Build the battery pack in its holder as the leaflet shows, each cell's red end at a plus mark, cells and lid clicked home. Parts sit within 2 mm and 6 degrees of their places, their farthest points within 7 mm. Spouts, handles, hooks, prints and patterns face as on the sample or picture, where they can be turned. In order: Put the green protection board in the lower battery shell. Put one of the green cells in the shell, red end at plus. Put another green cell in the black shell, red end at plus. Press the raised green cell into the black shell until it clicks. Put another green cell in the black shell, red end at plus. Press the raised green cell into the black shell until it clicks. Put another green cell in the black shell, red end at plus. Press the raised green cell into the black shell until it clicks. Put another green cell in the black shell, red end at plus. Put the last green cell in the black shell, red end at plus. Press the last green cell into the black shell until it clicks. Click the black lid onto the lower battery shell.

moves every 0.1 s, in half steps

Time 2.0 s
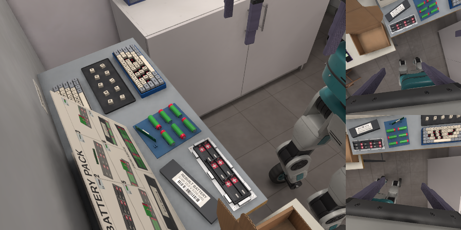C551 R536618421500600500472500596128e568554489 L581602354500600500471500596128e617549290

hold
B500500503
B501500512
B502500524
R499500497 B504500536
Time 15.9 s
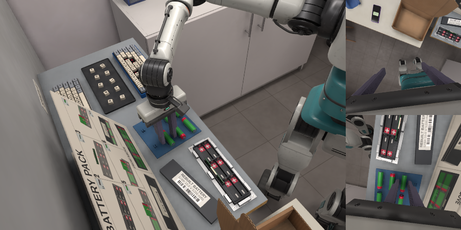C551 R482678373500600500418500443030e507594441 L618602317500600500415500552128e688549294

R500500500499500502481
hold
hold
hold
hold
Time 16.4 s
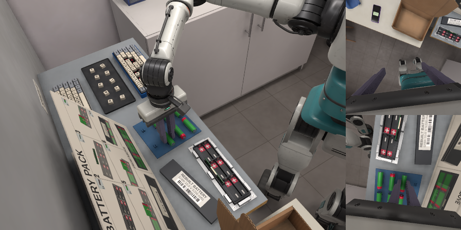C551 R482678373499600500418499443016e507595442 L618602317500600500415500552128e688549294

hold
R500498500
R500494500500500500495
R500486500
R505470496
R512460486500502500500
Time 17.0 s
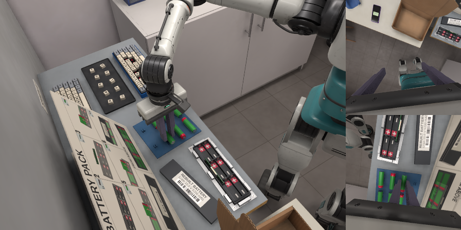C551 R482675372500600500418499443015e507595443 L618602317500600500415500552128e688549294

R530466469
R548478454501502498500
R558488443501504498500
R564496438e492458442
R567500437498504499500e494464439
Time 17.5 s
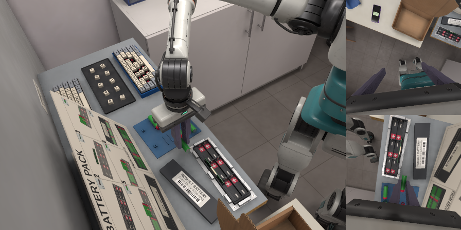C551 R495669359500600501416500446015e505584431 L618602317500600500415500552128e688549294

R567502437498504499500e497464434
R566500434498504499500e500466428
R566498434498504499500
R565500436
R564504438498502499500
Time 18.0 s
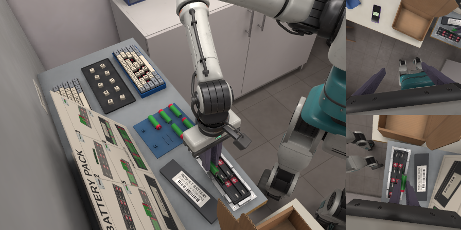C551 R514669341500600500414500449015e506574410 L618602317500600500415500552128e688548294

R562508441498504499500
R553510448
R534508464500502500500
R517504482
R506502494
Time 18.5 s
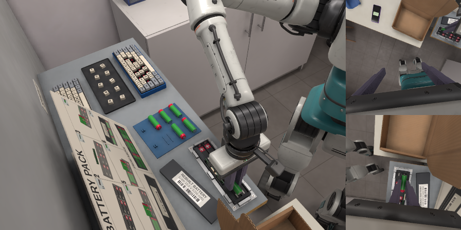C551 R526672330499600501413500451015e509571395 L618602317500600500415500552128e688549294

R501500498498500499500
hold
hold
R499504502
R499510502
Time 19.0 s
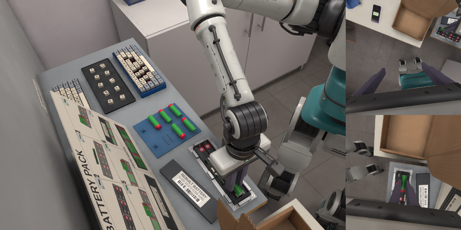C551 R526672329500600500413500451015e509571395 L618602317500600500415500552128e688549294

R499522502
R498530499
R498524499
R499516502
hold
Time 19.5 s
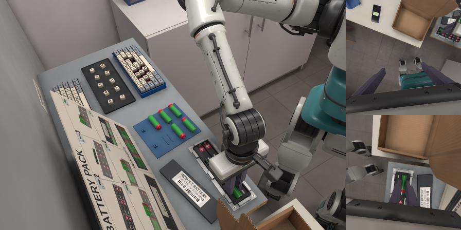C551 R526677329500600500413500451015e509573393 L618602317500600500415500552128e688549294

hold
hold
R499504502
R499502502500500500515
hold
hold
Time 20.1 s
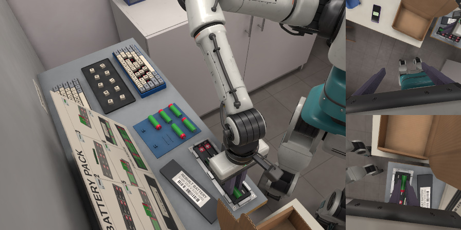C551 R526677329500600499413499451015e509573393 L618602317500600500415500552128e688549294

hold
hold
hold
R500500500
R500496500
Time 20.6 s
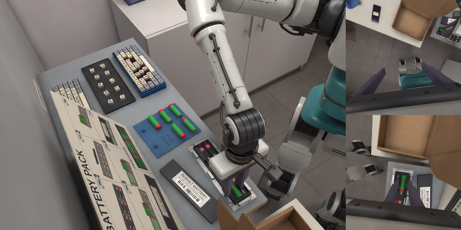C551 R525677329500600500413499451030e509573393 L618602317500600500415500552128e688549294

R499488502501502498500
R497474505500508500500
R494464510500518500500
R483472525500544500500
R471484539500570500500
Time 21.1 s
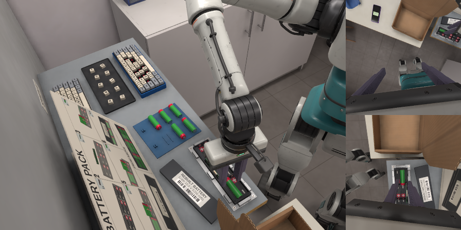C551 R523670333500600499403499474030e509570399 L618602317500600500415500552128e688549294

R463492548500588500500e493498556
R462498554501596498500
R461500556503598499500
R459500555502598501500
R460500553502598501500
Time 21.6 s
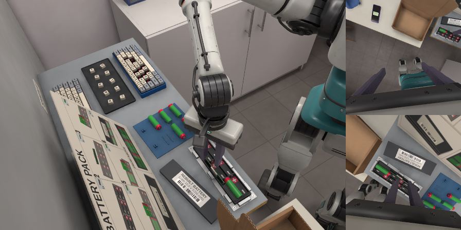C551 R512670348500600500421500562030e508570415 L618602317500600500415500552128e688549294

R462500554500600500500
R461500556500600500500
R459500555502598501500
R459500555502598501500e505522556
R460500553502598501500
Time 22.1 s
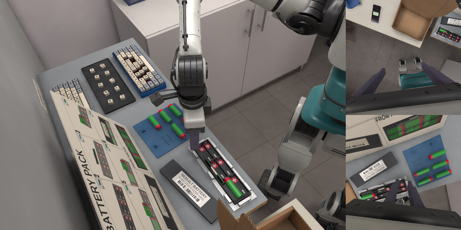C551 R501670364500600499505501600030e509575432 L618602317500600500415500552128e688549294

R460502553502598501500
R461502556502598501500
R464502551502592501500
R468504544500580500500e515494527
R478504531502554501500
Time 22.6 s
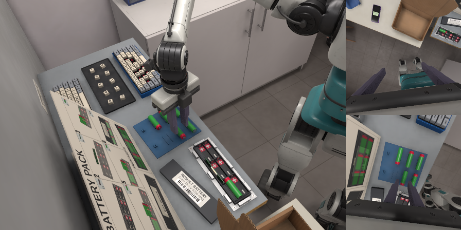C551 R491670377500600499578500563030e512579445 L618602317500600500415500552128e688549294

R488502516502528501500
R496502507502512501500
hold
hold
R500506500500498500500
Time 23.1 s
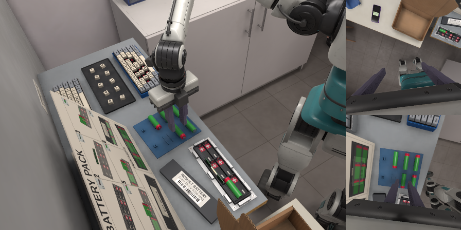C551 R490671379500600500583500556030e513578445 L618602317500600500415500552128e688548294

R500512500
R501524498
R501534498
R500528500
R500516500500500500480
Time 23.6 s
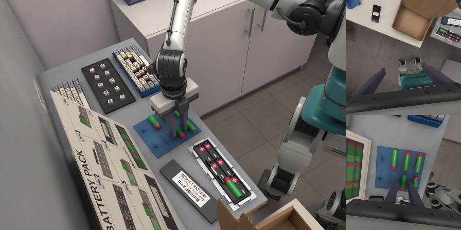C551 R490677378500600500583500556030e511581445 L618602317500600500415500552128e688548294

R500508500
hold
R500500500
hold
hold
R500498500
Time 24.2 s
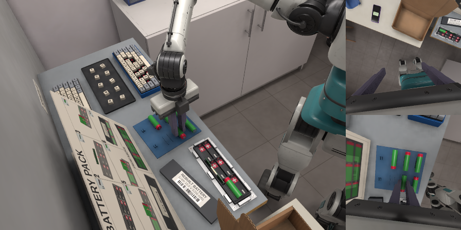C551 R490678378500600500583500556015e511582445 L618602317500600500415500552128e688548294

R500494500
R500486500500498500500
R503470495500492500500
R509460489499480502500
R522466478498456503500
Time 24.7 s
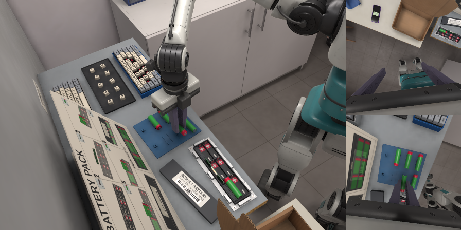C551 R492671377499600499575502566015e512579445 L618602317500600500415500552128e688548294

R533478463500430504500e495496488
R540490454500414507500e489498475
R543498449499406509500e488492468
R543500449499402509500e492480458
R543500449501402510500
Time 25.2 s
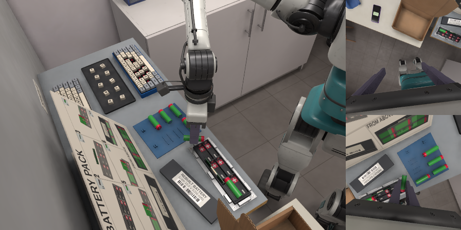C551 R503669364492600496498503600015e510576437 L618602317500600500415500552128e688548294

R544500447503402511500
R544500447506402510500
R546500448507402511500
R546500448506402513500
R543500449508404514500
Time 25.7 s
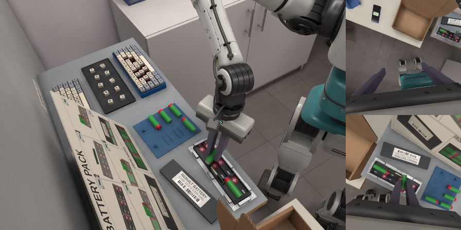C551 R516669349485599492418492556015e509567419 L618602317500600500415500552128e688549294

R543498449510404515500
R546500448513404514500
R543504449513406514500e503502435
R540508451513412514500e499514442
R535510460513422514500e498520448
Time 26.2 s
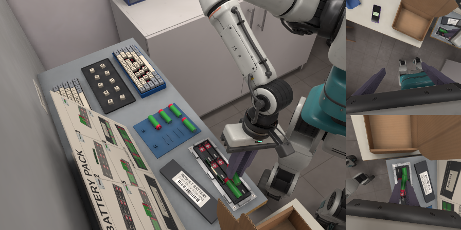C551 R528671335479597489407476470015e512564400 L618602317500600500415500552128e688548294

R525508473507446511500e498518467
R512504484503472506500
R503502495502490501500
hold
R500500500
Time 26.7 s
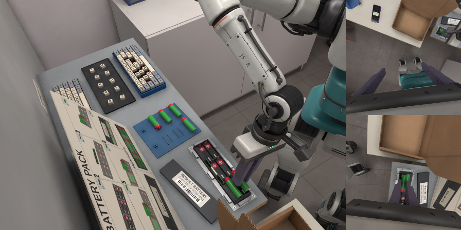C551 R530672332478597488416474452015e512566394 L618602317500600500415500552128e688549294

hold
R500500500
R500504500
R499510502
R499518502
R500522500
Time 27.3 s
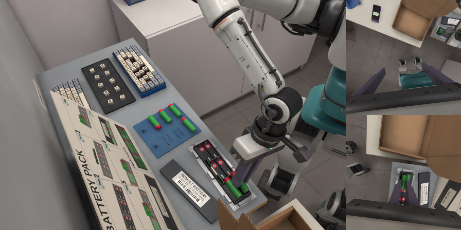C551 R530674332478597488416474453015e511567393 L618602317500600500415500552128e688549294

R500520500
R500512500
hold
R501506503
hold
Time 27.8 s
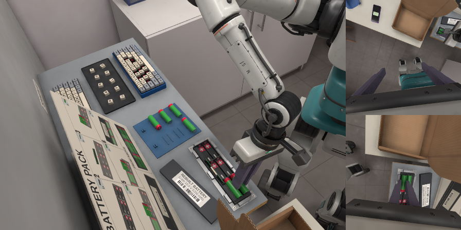C551 R530676332477596487416474453015e511568392 L618602317500600500415500552128e688549294

hold
R499504502
R499502502501500498510
hold
R500500500500500500500
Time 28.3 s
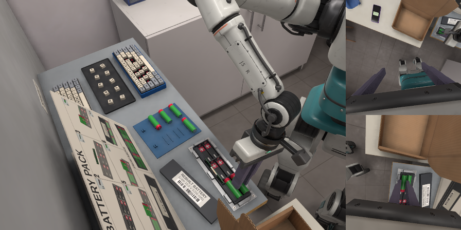C551 R530676332477597487416474453015e511568392 L618602317500600500415500552128e688549294

hold
hold
hold
hold
R500494500
R500488500501500498500
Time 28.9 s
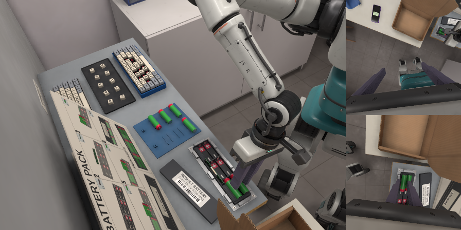C551 R530675332477597487416474453025e511568392 L618602317500600500415500552128e688549294

R498480499503500495500
R495478497507500488500
R491486495512500479500
R491494492516500472488
R492500493514500476500
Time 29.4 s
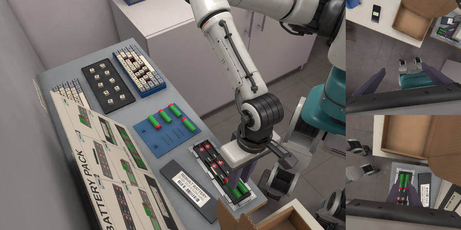C551 R528671331495600497413494451025e510570396 L618602317500600500415500552128e688549294

R493504496509500484500
R496510500504500493500
R498516499
R500522500
R500524500
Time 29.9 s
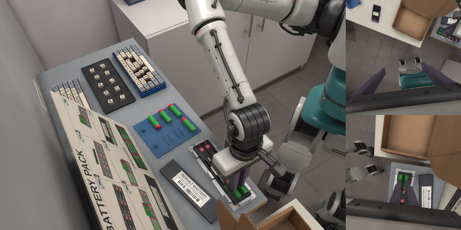C551 R528675330500600500413500451013e508573394 L618602317500600500415500552128e688549294

R499520502
R499518502
R499520502
hold
hold
R499514502
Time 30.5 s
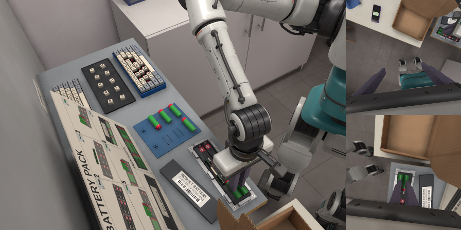C551 R528675330499600500413499451014e509573394 L618602317500600500415500552128e688549294

R498506503501500498517
R493488508500508500500
R487472515500520500500
R471470530500544500500
R455482546500570500500e490500561
